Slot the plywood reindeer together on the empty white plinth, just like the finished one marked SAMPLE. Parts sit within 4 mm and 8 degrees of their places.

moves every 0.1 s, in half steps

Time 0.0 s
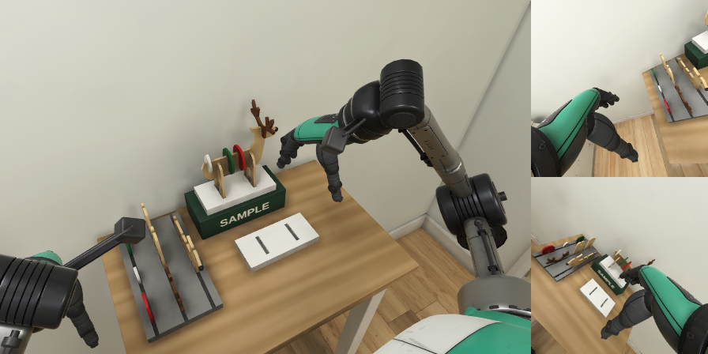C543 R520604356500600500430501571096t515488623i521606624m504606625r487607622l472604602e593617353 L435617304500600500570500429096t515512623i521394624m504394625r487393622l472396602e431626227

hold
B502497495
B507489482
L502500504 B514478466
B520468451
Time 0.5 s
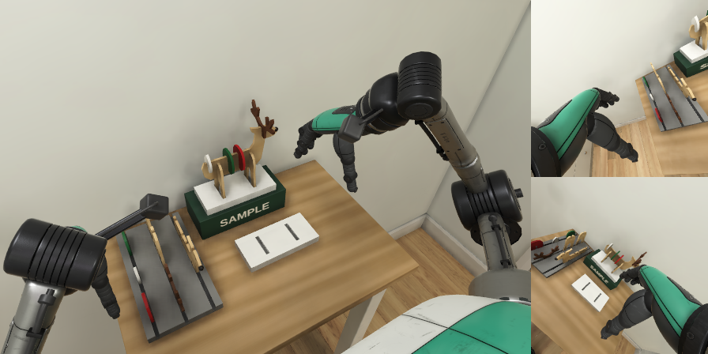C543 R530604364501600500435500576096t515488623i521606624m504606625r487607622l472604602e601617356 L442617319501600501565500424096t515512623i521394624m504394625r487393622l472396602e432627239

B523461440
R505502506 B524457435
B524458435
B523462441
B519469451
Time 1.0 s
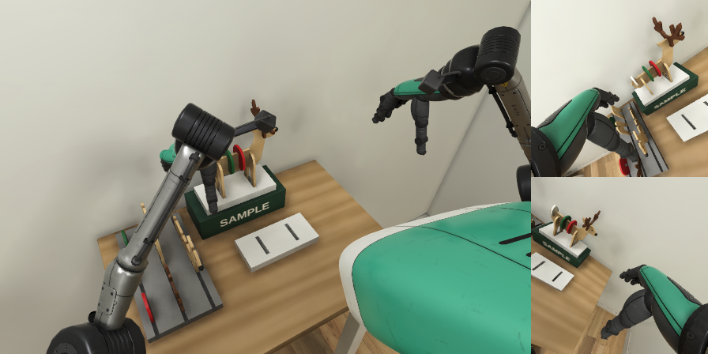C543 R571604391500600499454501589096t515488623i521606624m504606625r487607622l472604602e636617365 L475617367500600500546500411096t515512623i521394624m504394625r487393622l472396602e446626290

B513478466
B507489483
hold
hold
hold
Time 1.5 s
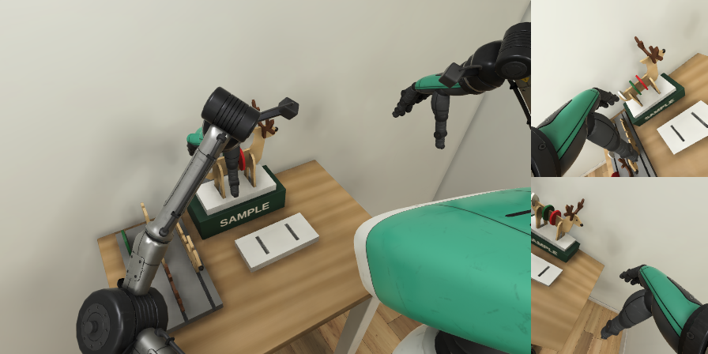C543 R578604394500600500458500591096t515488623i521606624m504606625r487607622l472604602e647618366 L481617374500600500542500409096t515512623i521394624m504394625r487393622l472396602e452626304

hold
hold
hold
hold
hold
